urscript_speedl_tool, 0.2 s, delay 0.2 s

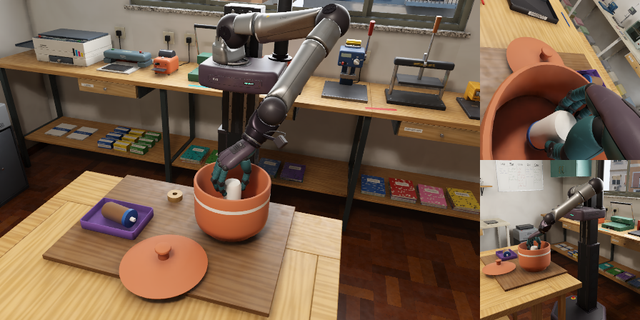R 3 570 855, 1 100 0, -91 1 -42, 42, tips 15 19 124, 21 76 125, 4 77 125, -13 70 122, -27 72 109. Base. Camera 717, 2 49 87, 100 -4 0

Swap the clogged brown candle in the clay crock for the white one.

speedl(in_tool([0.002, 0.011, -0.001, -0.02, -0.01, 2.04]), a=5)
rq_move(184)
set_thumb([0.000, 0.000, 0.000])
set_index([0.000, 0.000, 0.000])
set_middle([0.000, 0.000, 0.000])
set_ring([0.000, 0.000, 0.000])
set_little([0.000, 0.000, 0.000])
set_base([0.000, 0.000, 0.00])
